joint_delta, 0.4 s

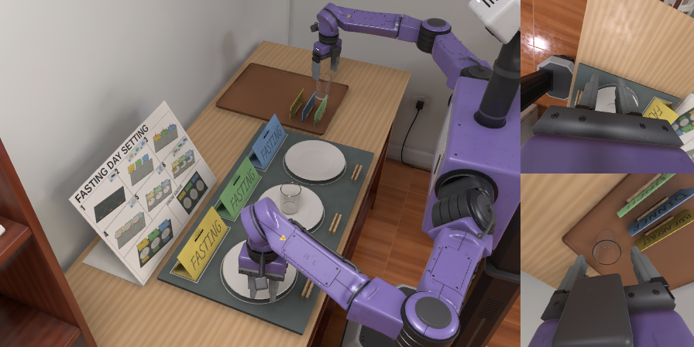R joints 90 68 89 69 56 108 -3, 543 -527 114, 0 0 -100, 51 86 0, 82. L joints 132 85 53 110 -48 -121 -19, 426 448 164, -4 10 -99, 99 11 -3, 32. Torso joints 716. Base. Camera 228 1014 1094, 25 -68 -69, -94 -34 0

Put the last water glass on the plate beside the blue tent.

R485497499494507480508500 L500499500499500500500500 B500500500
